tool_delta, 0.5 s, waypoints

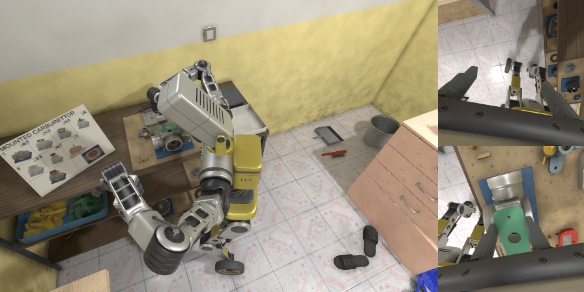R -311 883 886, -1 100 0, -36 0 93, 48. L -314 780 379, 0 100 0, 5 0 100, 110. Base. Camera 1057, -1 76 65, 100 1 0

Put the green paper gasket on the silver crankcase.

R500500509500500500495 B500500500
